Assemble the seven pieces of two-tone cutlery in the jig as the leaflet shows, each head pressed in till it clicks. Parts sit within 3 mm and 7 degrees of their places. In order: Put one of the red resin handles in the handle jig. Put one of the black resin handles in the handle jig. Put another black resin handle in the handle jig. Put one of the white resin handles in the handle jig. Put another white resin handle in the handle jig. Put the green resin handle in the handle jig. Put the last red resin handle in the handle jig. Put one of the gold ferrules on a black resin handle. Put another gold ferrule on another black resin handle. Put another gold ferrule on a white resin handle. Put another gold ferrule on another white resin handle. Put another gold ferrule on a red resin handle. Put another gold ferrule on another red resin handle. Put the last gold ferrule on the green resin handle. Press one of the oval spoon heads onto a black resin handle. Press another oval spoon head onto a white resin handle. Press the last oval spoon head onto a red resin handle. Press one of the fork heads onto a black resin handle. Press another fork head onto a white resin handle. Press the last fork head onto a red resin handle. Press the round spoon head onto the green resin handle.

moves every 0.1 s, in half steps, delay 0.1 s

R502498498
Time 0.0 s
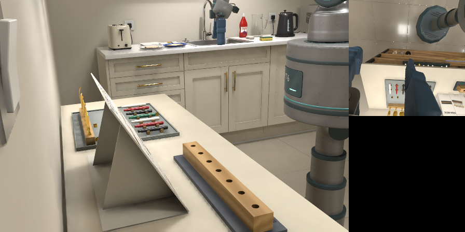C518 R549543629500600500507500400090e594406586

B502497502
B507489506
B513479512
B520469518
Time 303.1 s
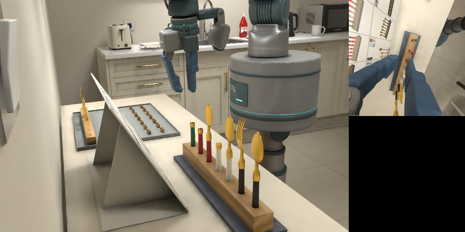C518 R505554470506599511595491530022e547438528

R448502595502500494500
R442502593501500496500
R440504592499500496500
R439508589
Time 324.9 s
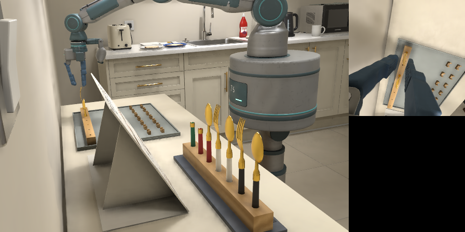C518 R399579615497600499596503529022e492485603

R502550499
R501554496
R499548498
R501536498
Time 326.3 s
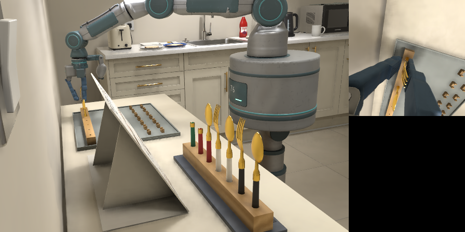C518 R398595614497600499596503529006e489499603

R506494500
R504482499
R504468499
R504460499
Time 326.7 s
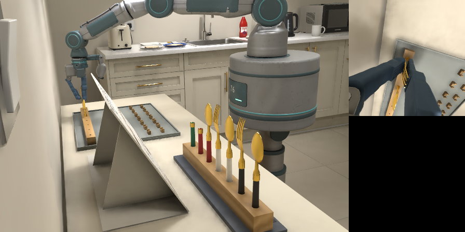C518 R398594614497600499596503529006e489498603

R504462499
R504474499
hold
hold
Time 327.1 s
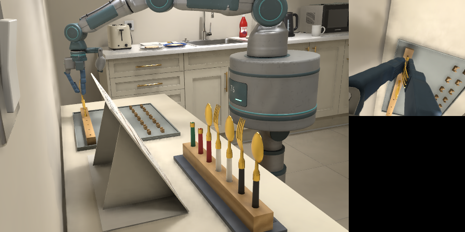C518 R398587614497600499596503529006e490493603

hold
R517492484501500498500
R530486469501500496500
R545480449500500494500
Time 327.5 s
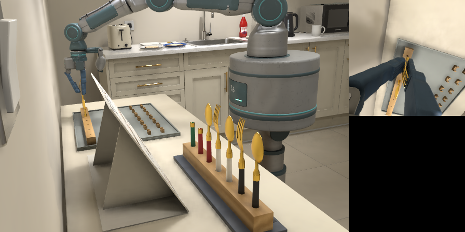C518 R399587613498600499596503529006e490492602

R560482433499500489500
R568482420500500485500
R571482417500502485500
R573482416502502488500
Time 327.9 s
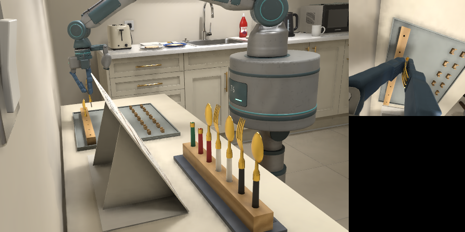C518 R410584600504600499596496529006e493477595

R573482415501502490500
R573482415503504490500
R572482416504504493500
R571482416504504495500
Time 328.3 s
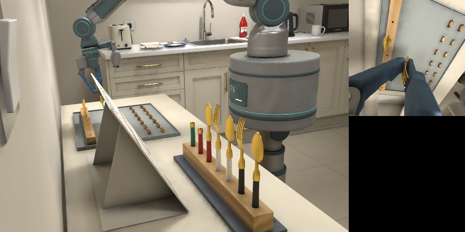C518 R425581581511599501596489527006e498464585

R570482415503506497500
R569484417503506497500
R569484418502504499500
R568484417502502500500
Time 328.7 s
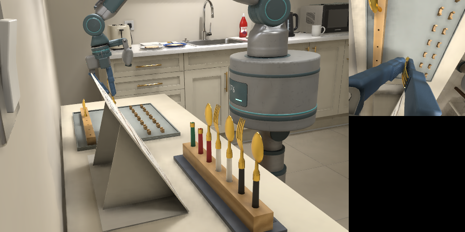C518 R440578563514599503596486522006e505454574

R570482417504504501500
R570482417504504501500
R569484416502502502500
R568484418501500504500
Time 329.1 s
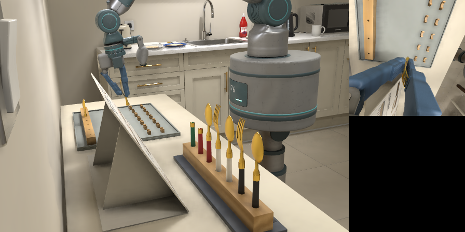C518 R455575545512599506597487519006e513446563

R568484418501500506500
R568484418499500506500
R567484420497500505500
R567484420497498505500
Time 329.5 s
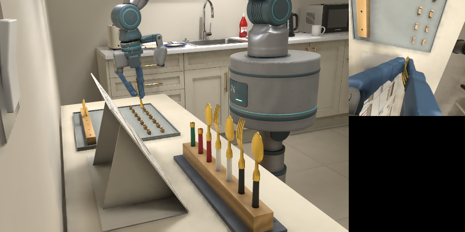C518 R469572526507599507598491519006e523439553

R567484418497496505500
R566484418497496505500
R567482418495496505500
R567484419492494507500
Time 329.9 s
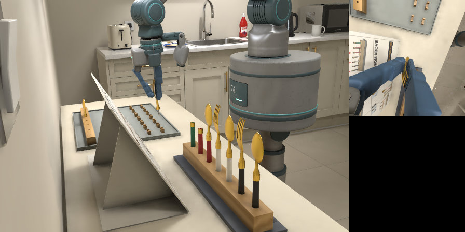C518 R484569508502600506598497521006e534435545

R566484419492492506500
R565484419493490504500
R564486421493490504500
R557486429493492502500
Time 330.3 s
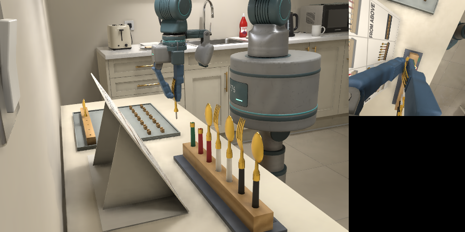C518 R498566489497600501596502527006e544432537

R549488440496496501500
R540492454
R532496466
R522498478
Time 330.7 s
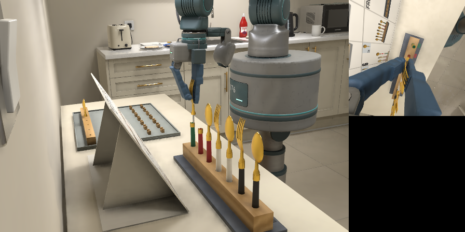C518 R509564475495600499595505530006e551433532

R514498488
R508498496
hold
hold
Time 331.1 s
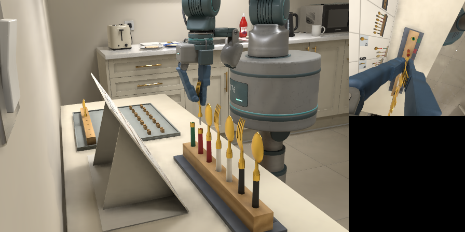C518 R513564471496600498595505530006e552433530

hold
hold
R501496504
R500496506
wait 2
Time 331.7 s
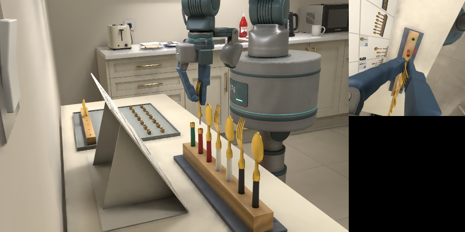C518 R513564472496600498595504530006e552433530

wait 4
R501506504499498502500
R501514504
R503516503
R502510501
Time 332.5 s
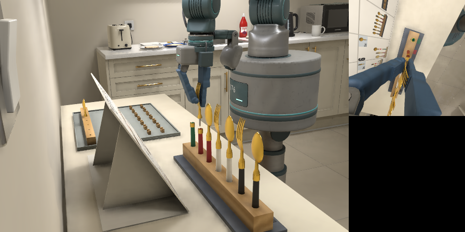C518 R512567472495600498595505531006e552434529

R501508503
R501508503
hold
hold
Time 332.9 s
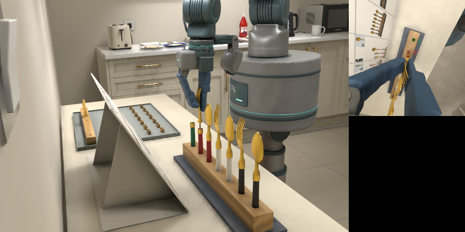C518 R513569472495600498595505531006e551435528

hold
R501506503
R501514503
R501522503
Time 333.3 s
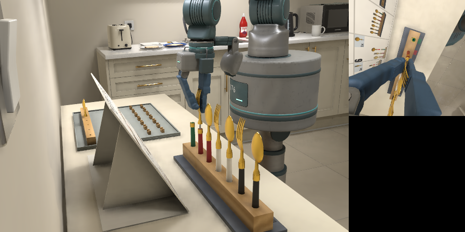C518 R513570472495600498595505531006e551436528

R501524503
R503526505
R503530505
R501522504
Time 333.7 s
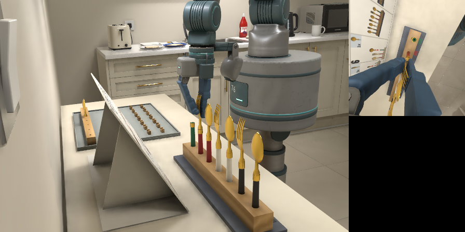C518 R513574472495600498595506531006e550438526

hold
R503512505
R503504505
R503498505
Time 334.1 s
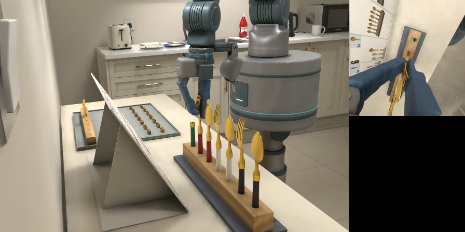C518 R512573471495600498595505531006e550438526

R503492505
R503490505
hold
hold
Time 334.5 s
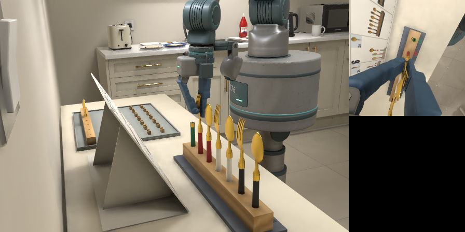C518 R513573472495600498595505531006e550437527

hold
R501502503
R500504500
R500502500
hold
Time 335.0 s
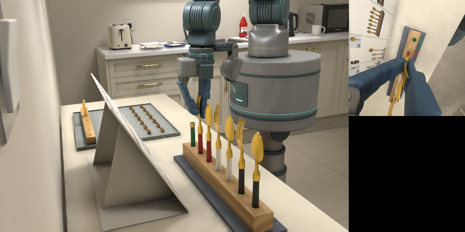C518 R512573472495600498595505531006e550438526

hold
R501500503498500499516
hold
hold
hold
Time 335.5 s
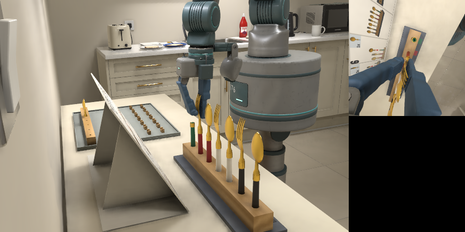C518 R512574472496600498595505531018e550438526

R503490503
R507480504
R509460505
R507440504
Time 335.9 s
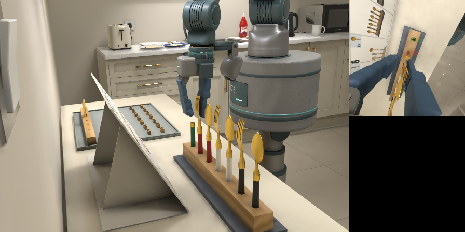C518 R513572472496600498595505531022e550437527

R503430503
R501436504
R494452511
R482472524
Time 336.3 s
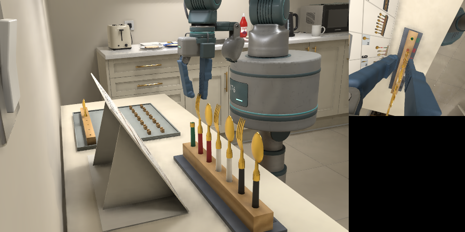C518 R514559472495600497595505531022e554430533

R465490543503502499500
R448502563505506497500
R436510574505508497500
R432514580506508495500
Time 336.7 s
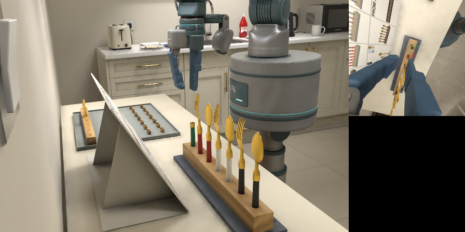C518 R506556481496600499596504529022e551428538

R433516581506508495500
R433516579505506495500
R432516580505502497500
R431516580503502497500
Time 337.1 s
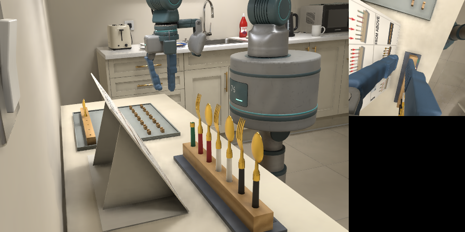C518 R491560498501600503597498524022e541430543

R431514580503502497500
R432514578503500497500
R432516578501498496500
R432516578501498496500
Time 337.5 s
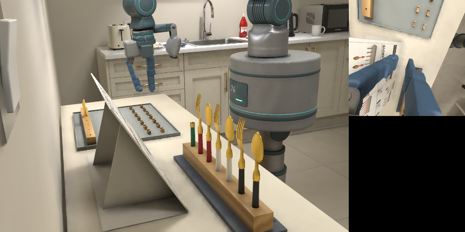C518 R475564515505600505597494523022e531434550

R432516578500498498500
R431516578498498500500
R431516577498496500500
R432516578498496499500
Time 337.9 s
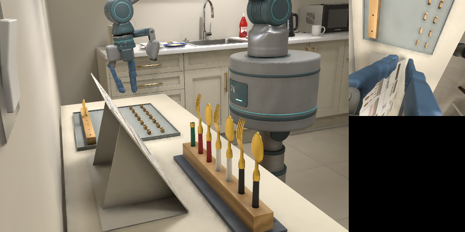C518 R460568532507600504596492525022e520440558

R432516577498496501500
R431516576
R431516576499498504500
R430516578498496506500
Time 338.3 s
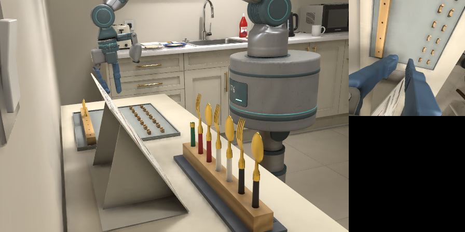C518 R444572549508600502596492528022e511448567

R429516577498496506500
R429516576498498508500
R431516575497500510500
R432516575499502510500
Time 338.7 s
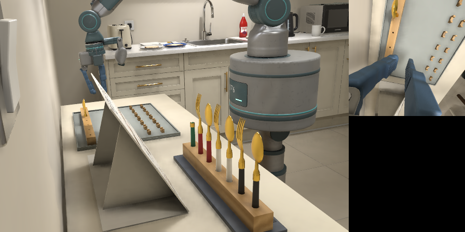C518 R428576565505600500595495530022e503457576

R437516568501502509500
R444516558
R454514547501500504500
R468510536
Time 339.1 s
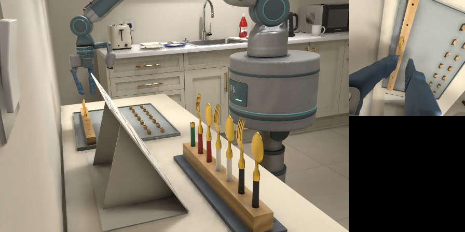C518 R414580581501600500596500529022e496467585

R478508525
R486508517
R493506508
hold
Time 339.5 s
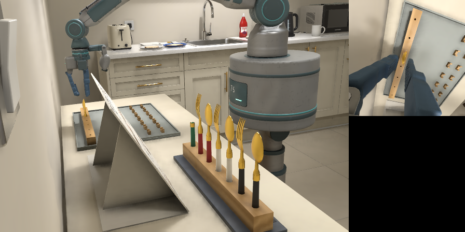C518 R408583587500600499596500529022e493475588

hold
hold
hold
hold
R504498495
